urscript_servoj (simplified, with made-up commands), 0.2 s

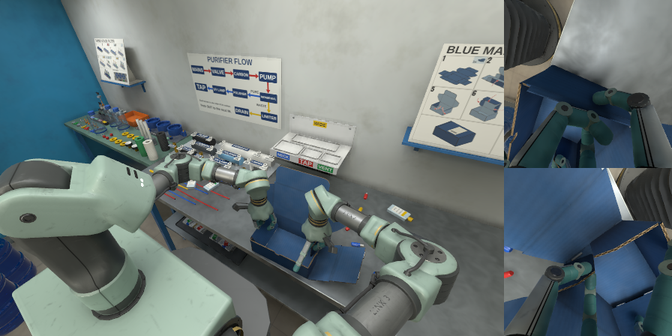R joints 82 27 -97 95 -129 96 107, 511 -114 61, 2 0 -100, -40 92 -1, 70, tips 0 -2 144, 99 60 124, -8 9 139. L joints 79 27 -92 101 -135 101 104, 489 90 66, 5 -1 -100, 51 86 2, 24, tips 0 17 137, -18 10 95, -20 -13 150. Torso joints 395. Base. Camera 22 -254 784, 63 50 -59, 57 -82 -8
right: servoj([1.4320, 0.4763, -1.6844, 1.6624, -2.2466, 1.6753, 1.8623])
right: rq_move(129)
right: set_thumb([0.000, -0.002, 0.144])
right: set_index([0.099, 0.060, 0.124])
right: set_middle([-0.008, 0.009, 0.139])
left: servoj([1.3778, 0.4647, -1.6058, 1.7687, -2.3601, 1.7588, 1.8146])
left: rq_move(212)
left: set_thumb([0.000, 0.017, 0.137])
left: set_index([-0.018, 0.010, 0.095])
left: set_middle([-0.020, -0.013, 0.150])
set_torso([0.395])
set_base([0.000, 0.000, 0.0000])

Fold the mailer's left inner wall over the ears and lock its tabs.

right: servoj([1.4289, 0.4766, -1.6858, 1.6646, -2.2584, 1.6675, 1.8694])
right: rq_move(134)
right: set_thumb([0.000, 0.008, 0.137])
right: set_index([0.099, 0.060, 0.123])
right: set_middle([0.003, -0.003, 0.131])
left: servoj([1.3800, 0.4657, -1.6110, 1.7659, -2.3610, 1.7646, 1.8133])
left: rq_move(239)
left: set_thumb([0.000, 0.008, 0.132])
left: set_index([-0.018, 0.010, 0.096])
left: set_middle([-0.012, -0.006, 0.147])
